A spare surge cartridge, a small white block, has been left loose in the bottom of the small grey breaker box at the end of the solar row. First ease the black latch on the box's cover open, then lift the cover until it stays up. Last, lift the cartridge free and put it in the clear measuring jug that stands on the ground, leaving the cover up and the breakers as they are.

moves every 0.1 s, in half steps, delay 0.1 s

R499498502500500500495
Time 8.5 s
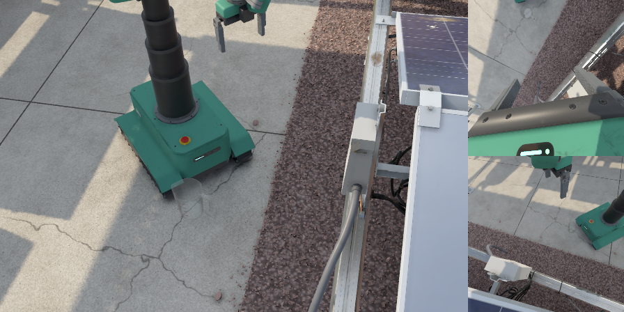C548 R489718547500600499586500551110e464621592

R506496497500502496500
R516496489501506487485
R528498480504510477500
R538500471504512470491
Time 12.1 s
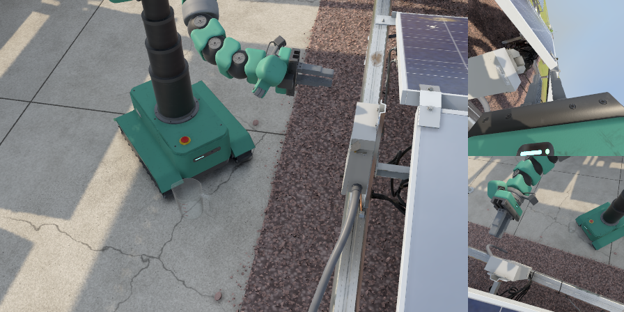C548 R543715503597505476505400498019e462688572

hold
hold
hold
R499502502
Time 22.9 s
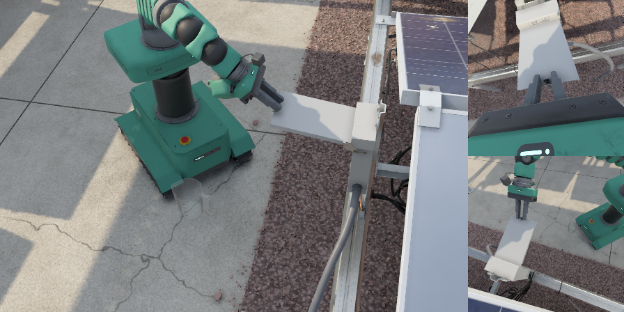C548 R512741511571569484477500403021e438707574

hold
R496492502
R478486506499500495500
R461484512497500489505
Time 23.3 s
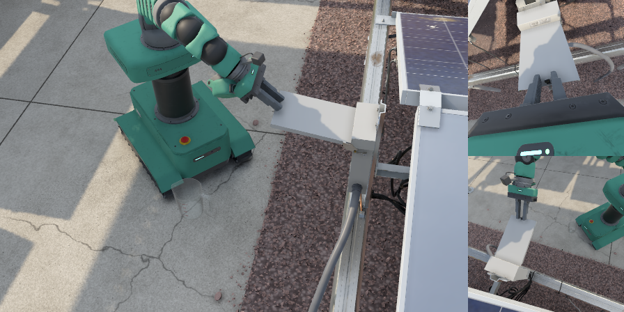C548 R512741511571568483477500403021e438707574

R455508513496500486500e461470535
R462546513498500485511e468496527
R470576503496502486500e483516520
R485590502495502488507
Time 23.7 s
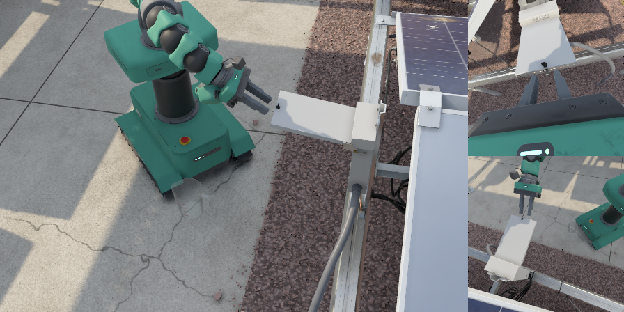C548 R504746513578559482477501403032e431701581

R495598501497500489500
R497598501497500489507
R502600501497502489500
R509596501495502488507
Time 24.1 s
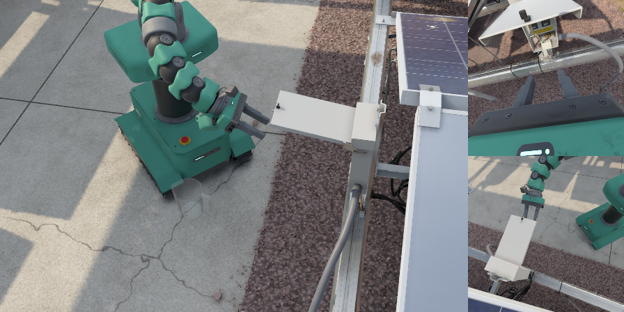C548 R502767513584551480476501403046e431709580

R525594494495504488500
R543584486496504486505
R566568486496506486500
R582546479495508488505
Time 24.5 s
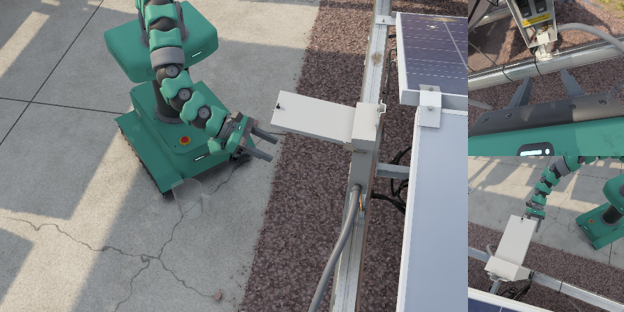C548 R509787510588542477474501403058e434724574

R595528477494510490500
R599514475495510488500
R603504475496508491500
R601500471497508494500e562558490
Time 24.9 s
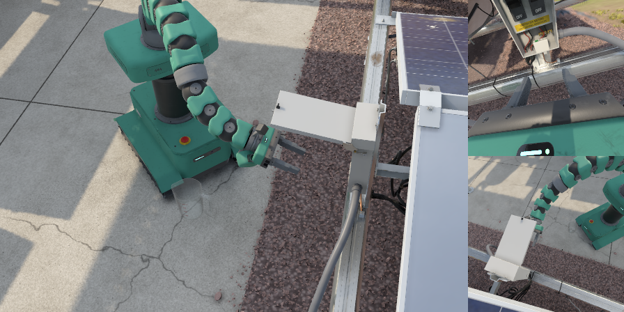C548 R529793505589534471469501405063e446737570

R593492476
R578490481499504495500
R562484486498502496500
R546488490
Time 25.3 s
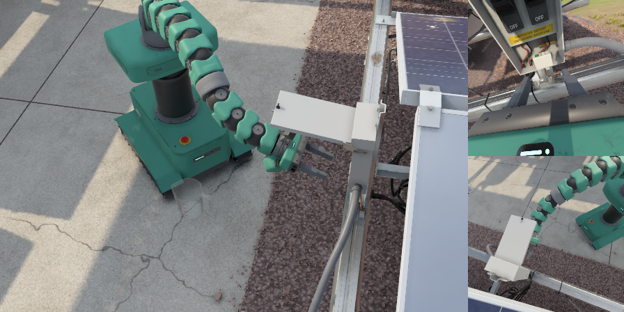C548 R547794501589531468466501406063e457748568

R526486495
R509490496
hold
hold
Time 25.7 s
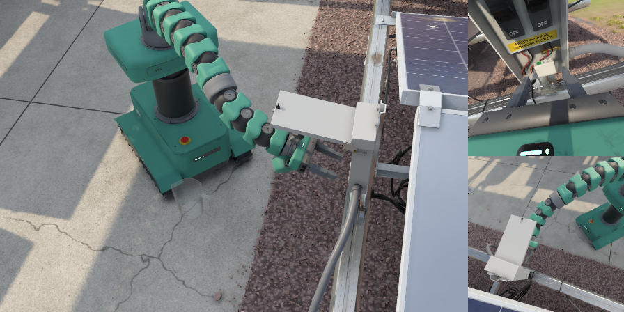C548 R552792499589531468466500406063e461751568

hold
hold
R502494501
hold
hold
R500496500
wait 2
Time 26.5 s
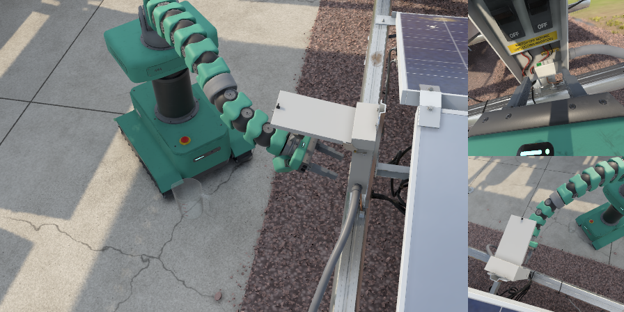C548 R552792499589531468466500406063e461751568

R511498497
R523500493
R534502490
R537498489
R528494491
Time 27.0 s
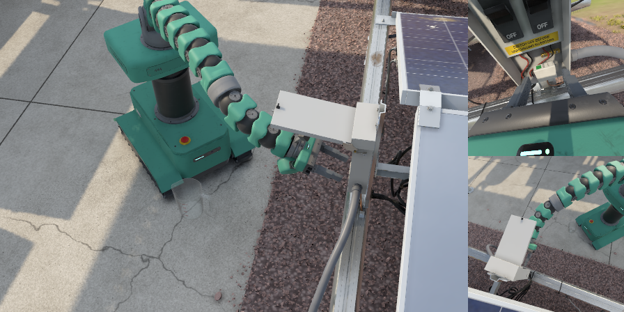C548 R556793498589531468466500406063e465755567

R517500494
R509496496
R504496500500500500476
R502494501
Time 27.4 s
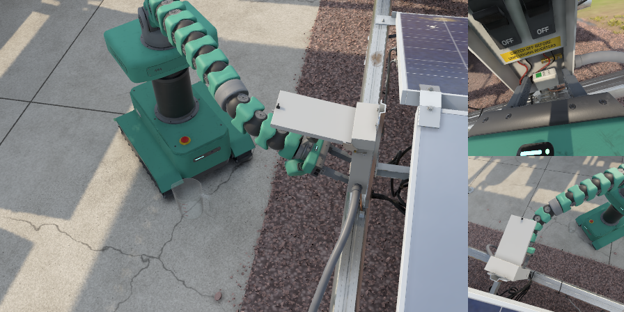C548 R561793496589531468466500406063e469760566

hold
R500498500
hold
hold
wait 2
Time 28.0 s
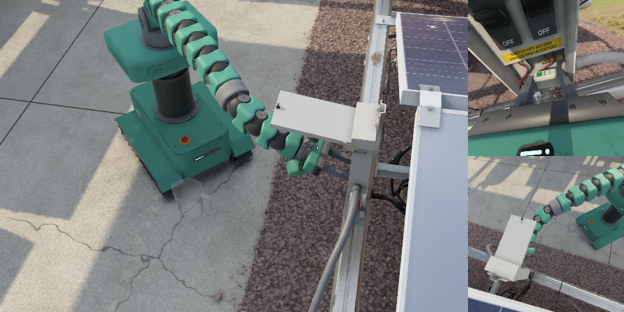C548 R561793496589531468466500406044e469760567

R496490502
R489486503
R464484509
R440494518
R425504525502502501500
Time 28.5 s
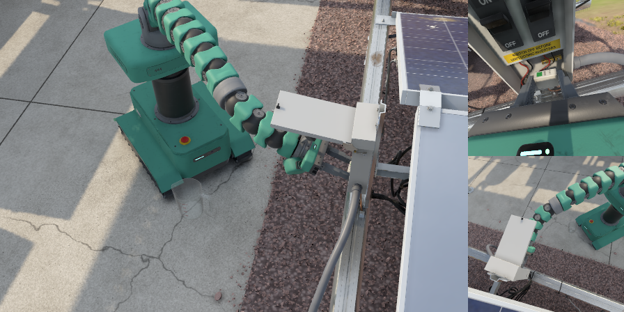C548 R558791497589531467466500406044e466756567

R426516531505502503500
R424538541513506505500
R424556550517510507500
R424568553518512508500
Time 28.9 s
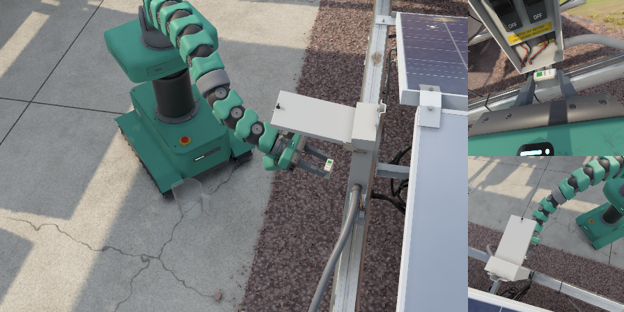C548 R542796503588533466463504407044e457744570

R428570555520514509500
R431570557522514511500
R430568556523514509500
R430572556524516507500e489502522
